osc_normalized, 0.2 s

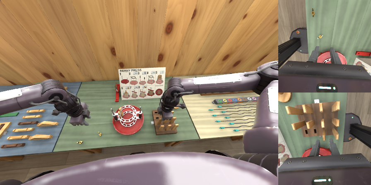R 371 -190 182, -1 1 -100, -100 2 1, 29. L 377 284 221, 1 0 -100, 100 -3 1, 34. Base. Camera 130 -8 775, 61 -6 -79, -10 -99 0

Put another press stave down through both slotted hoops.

[0.000, -0.006, -0.077, -0.001, 0.002, -0.006, 0.48, 0.002, 0.001, -0.001, 0.000, 0.000, 0.000, 0.37, 0.000, 0.000, 0.000]
